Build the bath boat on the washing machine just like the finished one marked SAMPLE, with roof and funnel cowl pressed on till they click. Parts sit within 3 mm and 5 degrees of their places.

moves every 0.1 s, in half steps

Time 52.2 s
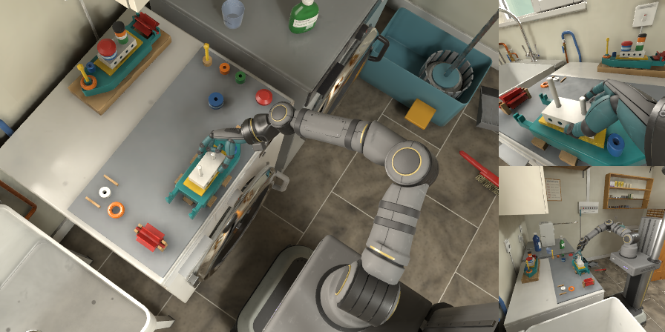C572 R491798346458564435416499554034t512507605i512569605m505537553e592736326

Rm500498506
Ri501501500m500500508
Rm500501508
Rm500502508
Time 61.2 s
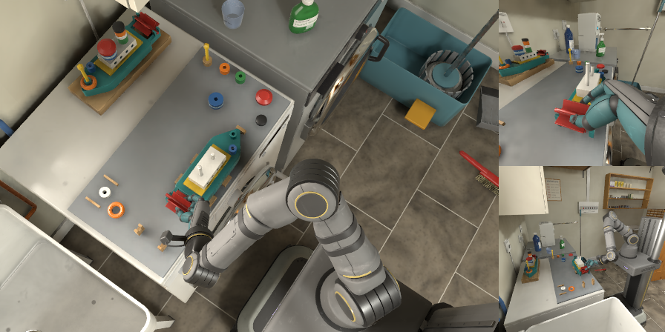C572 R476797319441570541557500582006t513526604i513550605m506538553e539713306

R502512501
R500514500
R500512500
R499514502
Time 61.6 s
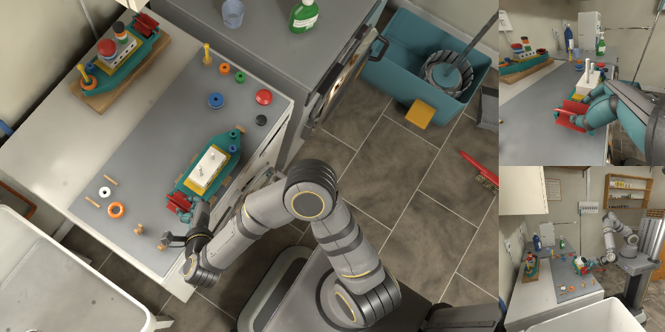C572 R476799319441570541557500582006t513526604i513550605m506538553e538715307

R499512502
R499512502
R500508500
hold
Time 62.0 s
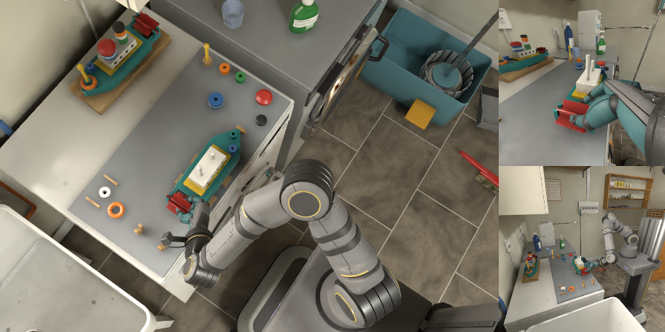C572 R476801319441570541557500582006t513526604i513550605m506538553e537716307

Rt502509498
hold
hold
Rt501504499i501496499
Rt499500500i500499500
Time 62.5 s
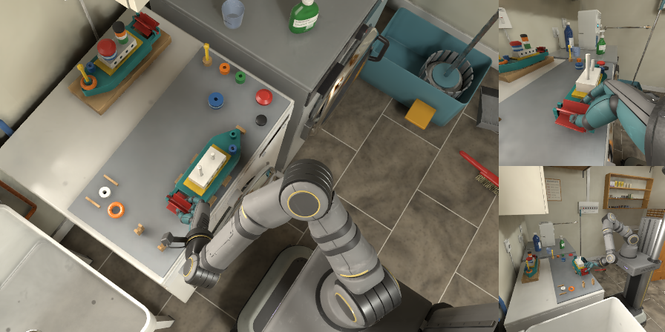C572 R476801319441570541557500582006t513526604i513551605m506538553e537716307

Rt500499500i500501500
Rt500498500i500501500
Rt500498500i500502500
Rt500497500i500503500
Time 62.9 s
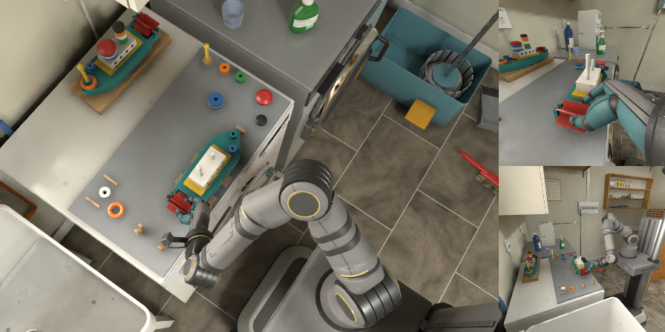C572 R476801319441570541557500582010t512523604i513553605m506538553e537716307

Rt500492500i500509500m500499503
Rt500492500i499510500
Rm500498506
Rm500499506
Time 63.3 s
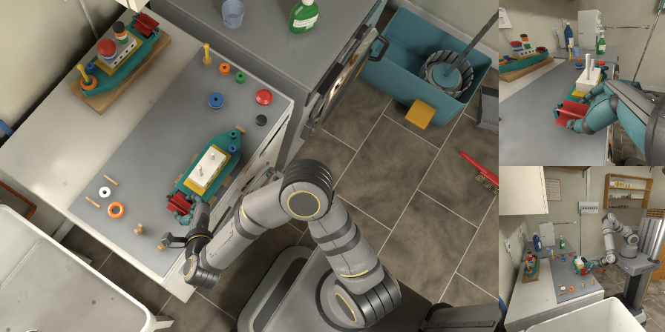C572 R476801319441570541557500582021t512516604i512563605m506536558e537716307

Ri500501500
Rm500501503
hold
hold
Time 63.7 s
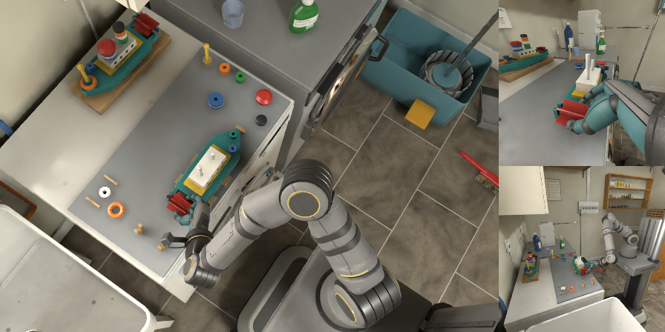C572 R476801319441570541557500582023t512515604i512563605m506537562e537716307

hold
R502476501t500498500i500502500
R501450503t500497500i500503500
R505412508501498503500e552444481
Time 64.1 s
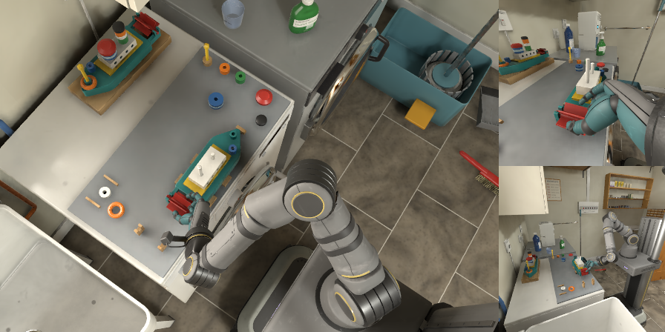C572 R476798319441570541557500582025t512513604i512565605m506537562e538714306

R508388517502496504500e575428472
R520382543504494505500e596420464
R532392572504492505500e606424456
R544424603504492505500e603440461
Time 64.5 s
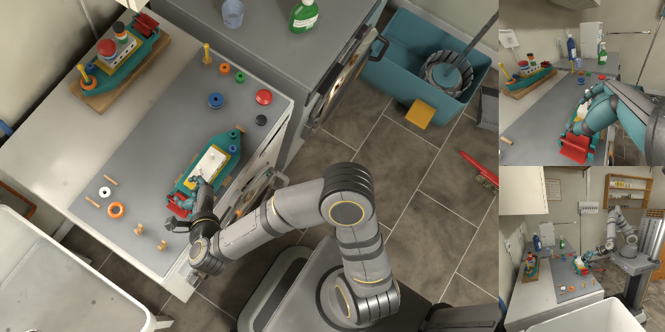C572 R479780326438568540555501584027t512512604i512566605m506537562e551703302

R552454623504494505500e589458471
R558480633504494505500e572476484
R561492640504494505500e562488496
R562498641504494505500e554496508
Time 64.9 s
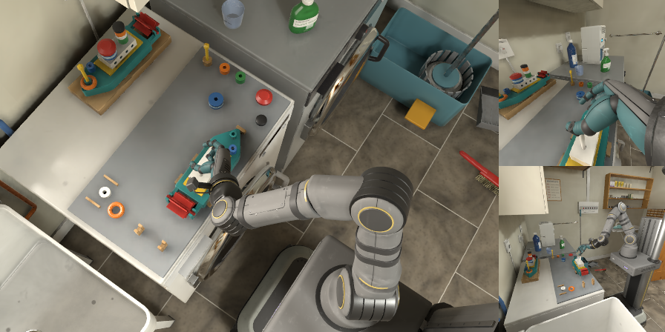C572 R487776346435565539552501586027t512512604i512566605m506537562e564697298

R562500641504494505500e550506518
R562502641504494505500e547514527
R562506641503496507500e546524536
R561516640503496507500e546534550
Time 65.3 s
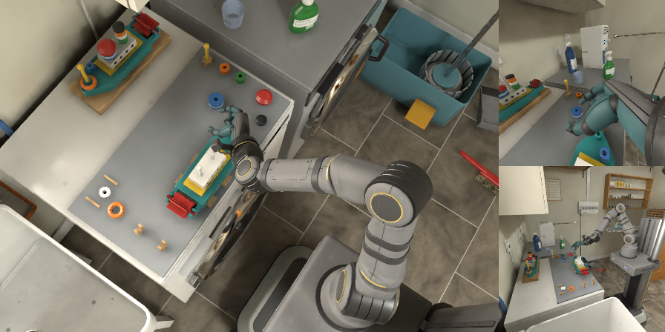C572 R497776368432563538549501587027t512512604i512566605m506537562e571699301

R560530637503496507500e546548562
R557548631504494505500e546564574
R556566625504494505500e545580578
R549584616504494505500e543594582
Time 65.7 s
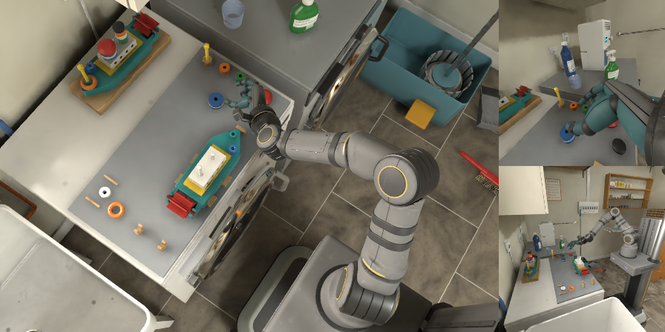C572 R505783388429560537546500589027t512512604i512566605m506537562e578707312

R548596608502494504500e541606578
R541600599502494504500
R539596588502496504500
R531578571502498504500
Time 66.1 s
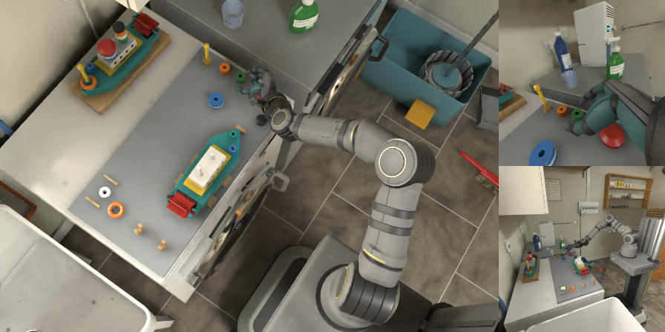C572 R512798403427559535544500590027t512512604i512566605m506537562e584723323

R523560553502498504500
R513540532
R507526519
R502514508
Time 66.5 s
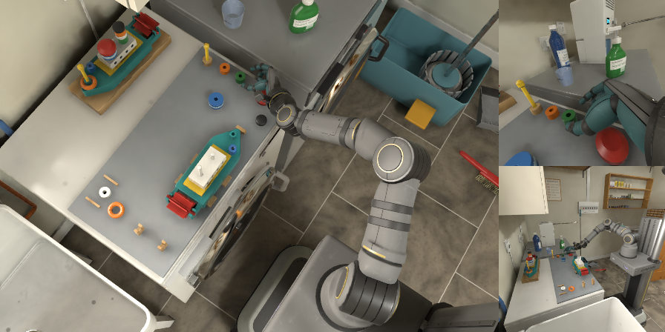C572 R515805409426557535543500590027t512512604i512566605m506537562e586732326

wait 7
R498498499
hold
hold
hold
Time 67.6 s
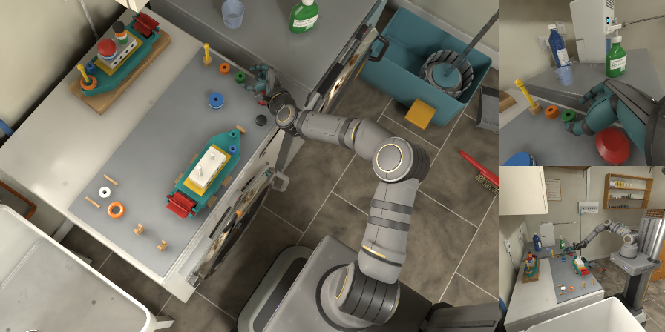C572 R515805409426557535543500590027t512512604i512566605m506537562e586733327

R484508506t500504500i500497500
R469516511t501504500i501496500
R465528514t501508499i501492499m500500498
R470534510t500504500i500496500m500500501
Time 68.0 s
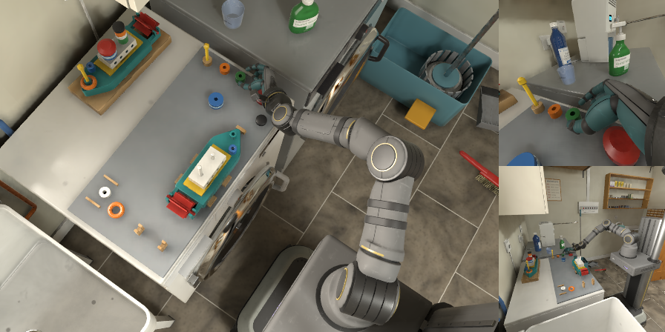C572 R511807410426557535543500590021t513516604i513562605m506537561e583735328

R484528506t500504500i500496500
Rt500503500i500497500
R496506502t500503500i500495500
Rt500503500
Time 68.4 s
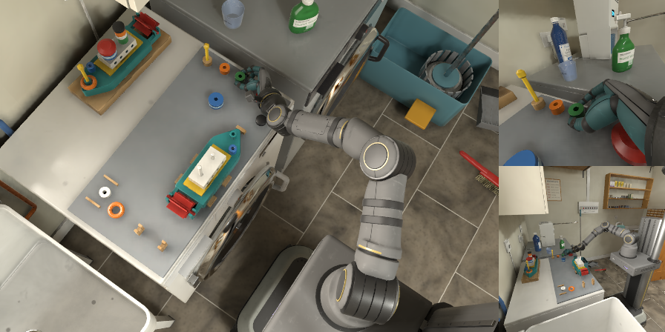C572 R510810411426557535543500590015t513520604i513558605m506537563e581738329

Rt500501500i500499500
Rt500505499i501495499m500500498
Rt500508498i501491498m500500497
hold
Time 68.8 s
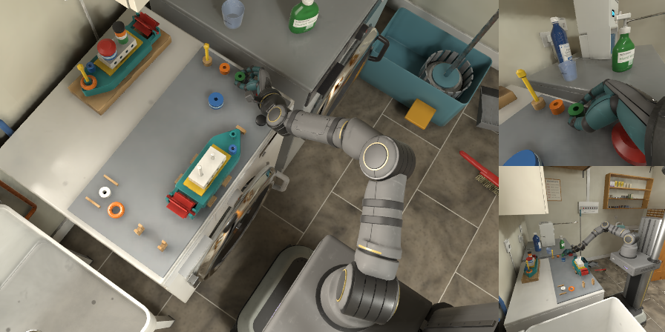C572 R509810411426557535543500590013t513522604i513557605m506537561e581739329

Rt500509498i501490497m500500497
hold
Rm500500497
Ri501491498
R499496497
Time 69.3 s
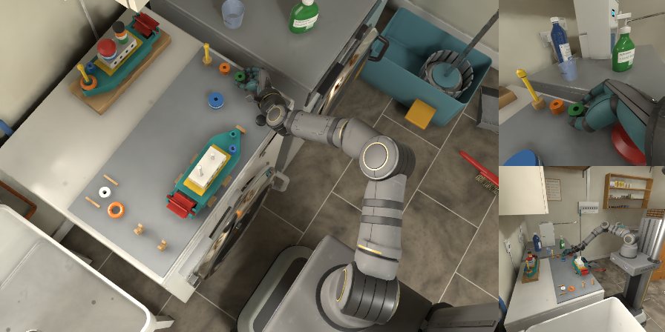C572 R509810411426557535543500590012t513522604i513556605m506537557e581739329

R498476492m500500497
R495452482
R489418462
R481394441t501509498m500501498
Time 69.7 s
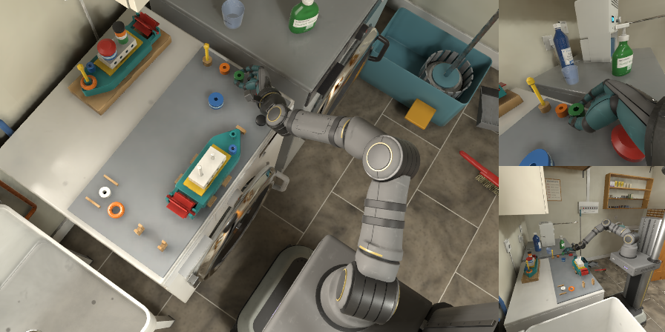C572 R508803408426557535543500590012t512522604i513556605m506537554e581733328

R476378426e501388446
R474374415
R470380405
R467392394
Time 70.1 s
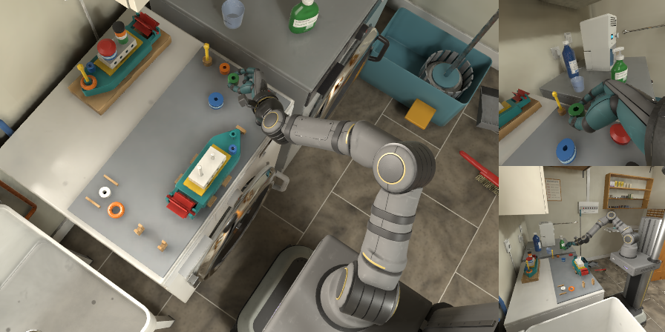C572 R504784395426557535543500590013t512522604i513556605m506538553e581716319

R463414379
R460436366
R456462356e472436425
R455482351e471450434
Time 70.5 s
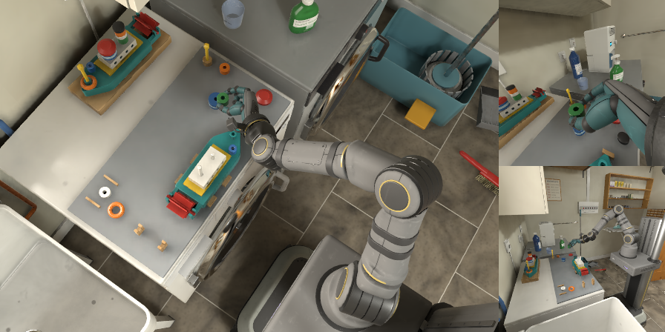C572 R498774374426557535543500590013t512522604i513556605m506538553e577702305

R455494351e467462444
R455500351e462468448
R455502351e461474454
R457504359e460482465
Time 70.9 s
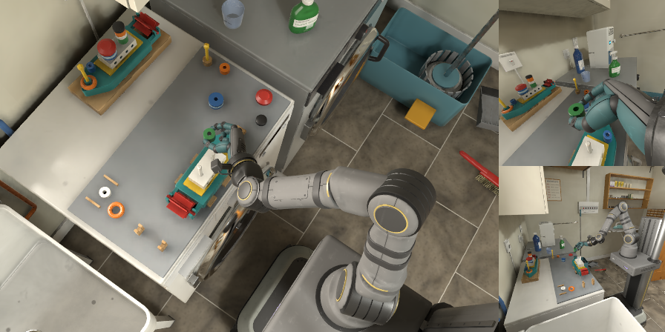C572 R491774351426557535543500590013t512522604i513556605m506538553e572696297

R463510382e464494482
R473514412e469502500
R484518447
R493518474
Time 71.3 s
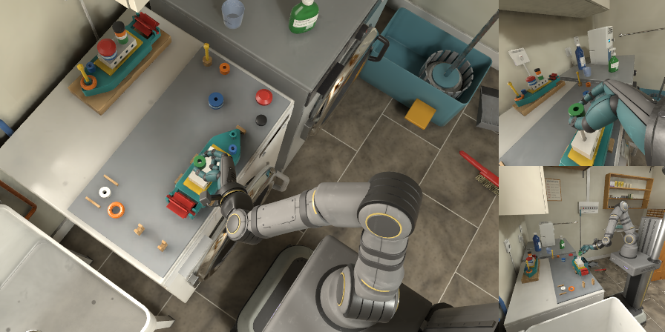C572 R487776338426557535543500590013t512522604i513556605m506538553e567695295

R496514491
hold
hold
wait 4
R501500503t502509498
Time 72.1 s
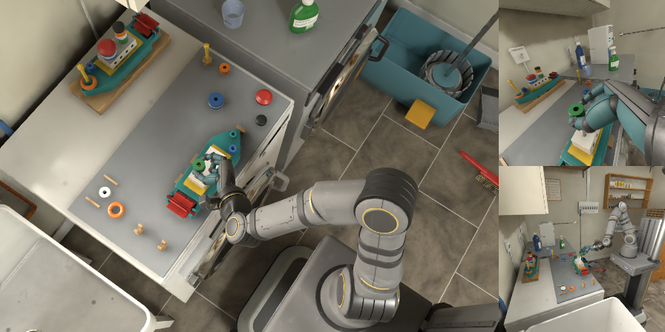C572 R486777337426557535543500590013t512522604i513556605m506538553e565697297

hold
hold
R501500503
hold
hold
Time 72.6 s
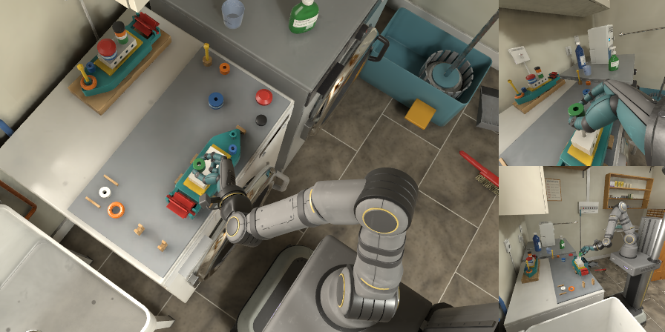C572 R487777337426557535543500590013t513522604i513556605m506538553e566697297

R501500503
R501500506501500503500
R501502506
R501506506
R501510503
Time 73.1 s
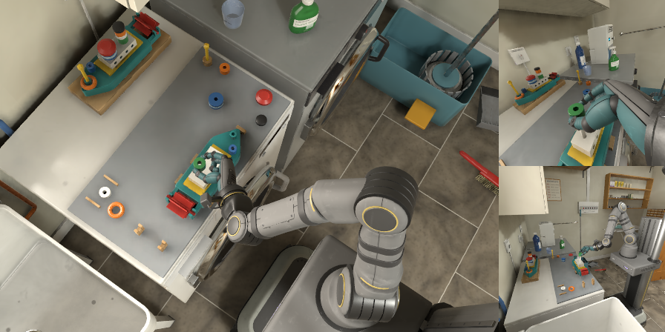C572 R487778338425556535543500590013t513522604i513556605m506538553e566697298

R499512502
R500512500
R499510502
R500510500
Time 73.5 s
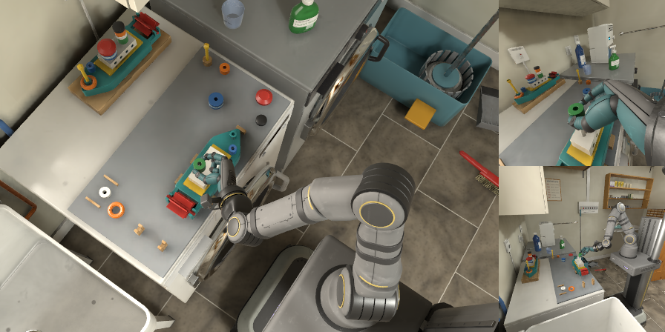C572 R487780338425556535543500590013t514522604i513556605m506538553e565698300

hold
hold
hold
hold
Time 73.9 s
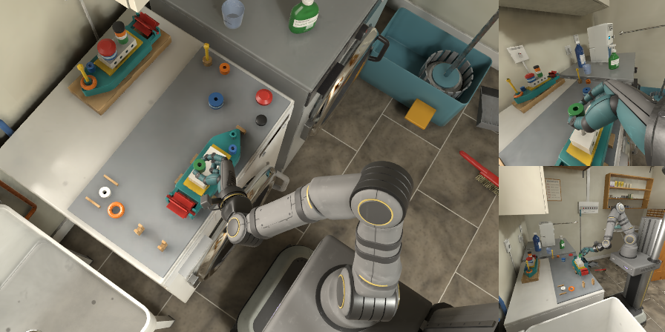C572 R487780338425556535543500590013t514522604i513556605m506538553e565699301

R499518502
R499538502
R499560502
R499572502
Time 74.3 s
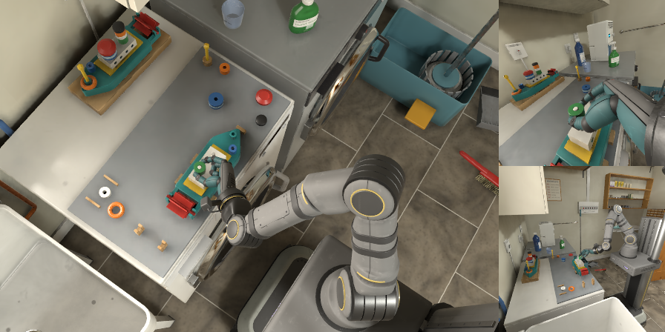C572 R487784338425556535543500590013t514522604i513556605m506538553e563702305

R501564503
R502550501
hold
R500514500
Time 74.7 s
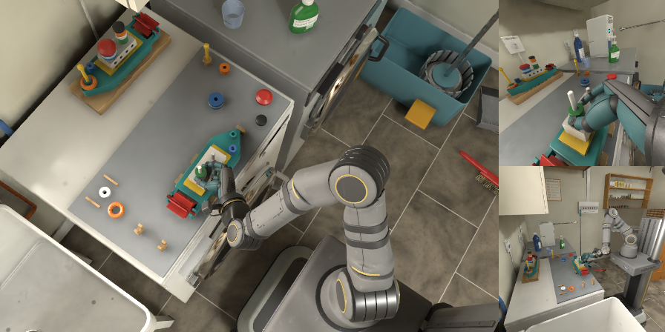C572 R487793338425556535543500590013t514522604i513556605m506538553e558708311

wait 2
R499500502t499509498
hold
Rt500507498i501493498
Rt500502500i500498500
Rt501500500i500501500
Rt500499500i500501500
Rt500498500i500502500
Rt500498500i500502500
Rt500494500i500506500m500500501
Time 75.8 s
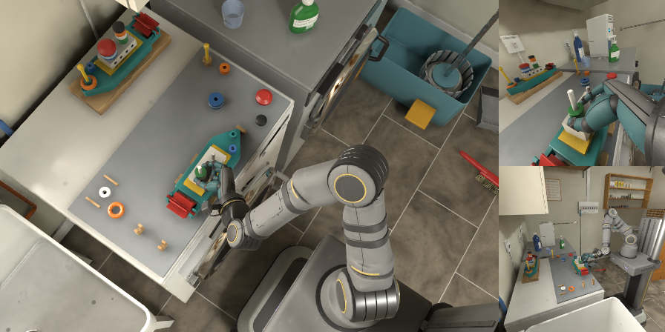C572 R487794338425556535543500590016t513519604i513558605m506538553e558709312

Rt500495500m500499504
Rm500500505
Rm500500505
Rm499500505
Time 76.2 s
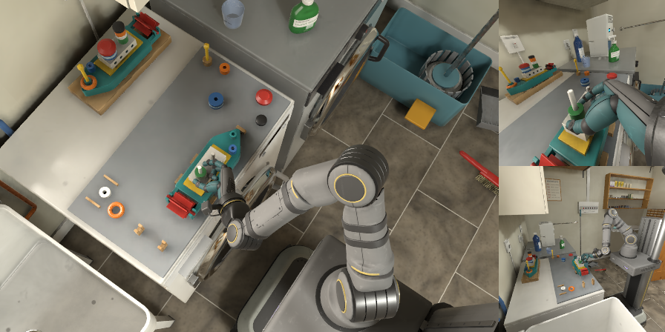C572 R487794338425556535543500590024t513514604i513563605m506538558e558709312

hold
Rm500499503
hold
hold
R499478502500498500500t500495500i500506500e516486489
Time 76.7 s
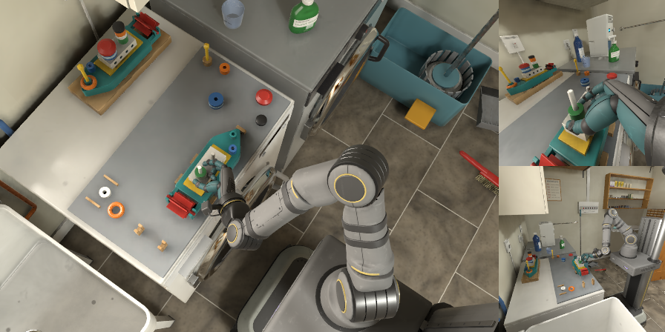C572 R487794338425556535543500590024t513514604i513564605m506537562e558709312

R496454500498494499500t500491500i500509500e529466469
R478426493499486497500e537446445
R456414484499476494500e533442433
R423426472500470493500
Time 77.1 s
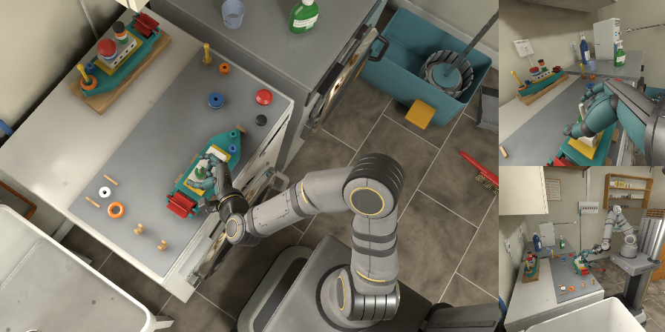C572 R483783336424558529536500593036t513506604i513572605m506537562e563702305

R397446461498466492500
R380474455498466492500
R373498450498466492500
R375526451500466493500
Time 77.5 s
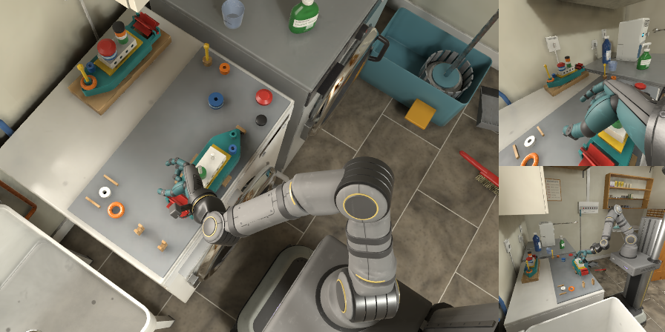C572 R465779329423561515519500598037t513505604i513572605m506537562e559702304

R381550456500466493500e424570549
R393576460500466493500
R408596466500468493500
R424606471500470493500
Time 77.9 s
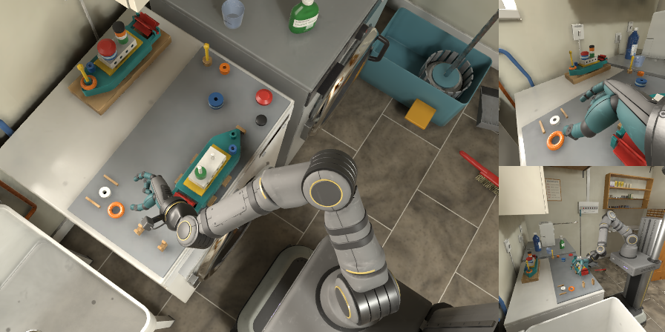C572 R448790323424565501501500600037t513505604i513572605m506537562e547713311

R438604475499474494500
R454588483499480494500
R468566487499484497500
R483546494
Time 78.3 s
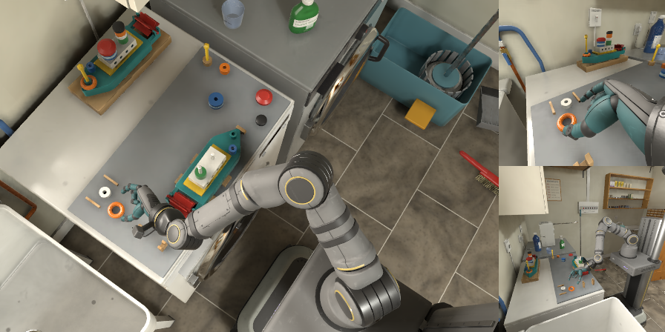C572 R440803320426567493490500600037t513505604i513572605m506537562e538724314

R490528496500494500500
hold
hold
hold
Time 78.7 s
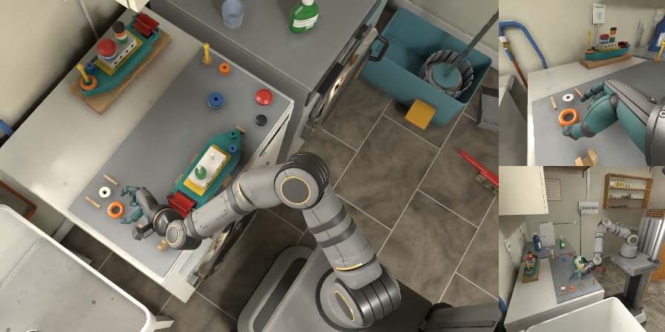C572 R440806319426567491489500599037t513505604i513572605m506537562e537726315

hold
R484510499
R471520498t500504500i500498500e478530501
R466534497t500506500i500495500
R473538497t500504500i500498500
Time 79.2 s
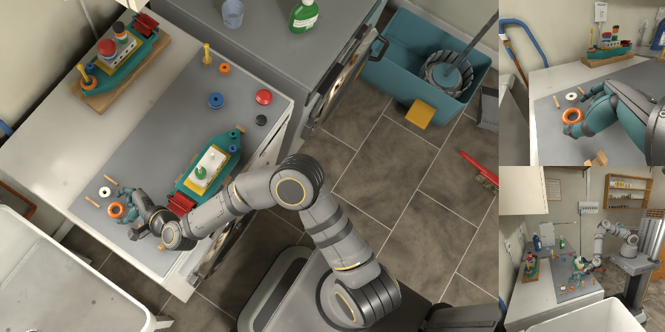C572 R436808319426567491489500599033t513508604i513571605m506537562e534730315

R487530499t500505500i500496500m500500498
R494518498t500501500i500499500m500500501
Rt500503500i500496500m500500499
Rt499500500i499499500m500500501
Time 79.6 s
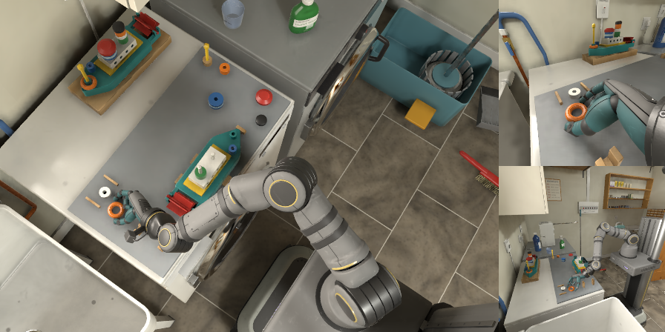C572 R434812319426567492489500599029t514511604i513568605m506536562e532733314

hold
hold
R500500500t499505500i500495500
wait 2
Rt499504500i500495500
R500500500t499504500i500494500
Rt499501500i499499500
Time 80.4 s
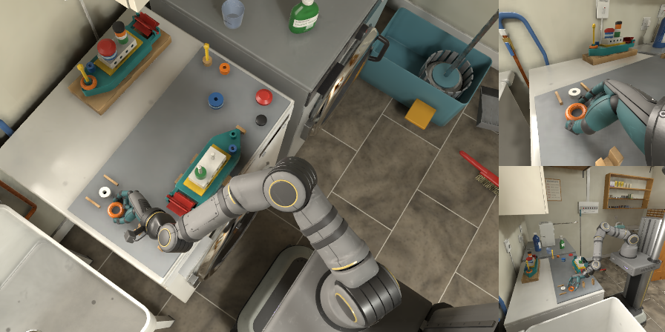C572 R434812319426567492489500599024t514514605i513564606m506537562e532733314

Rt499504499i500496499
Rm500500498
Rt500505499i500494499m500500497
hold
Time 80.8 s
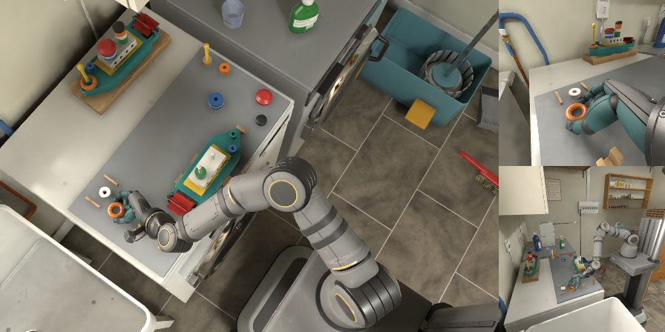C572 R434812319426567492489500599023t513515604i513564605m506537559e532733314

R502496501m500500498
R508478505
R518452513498498499500
R537422528500494500500
R554400541500492500500e581412504
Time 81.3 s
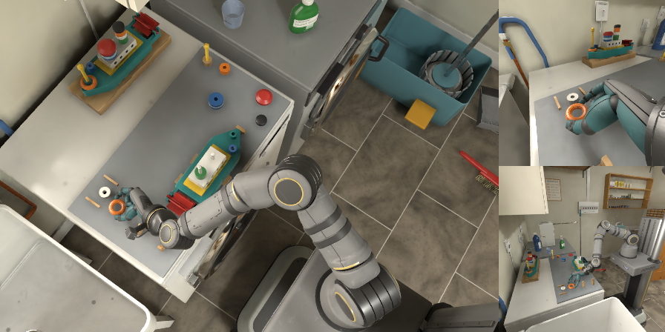C572 R436806320426567491488500599023t513515604i512563605m506537558e535728315

R569386551500490500500e600400495
R580382557498488499500e611396482
R588386563500486500500e615400468
R597398568500486500500e616410459
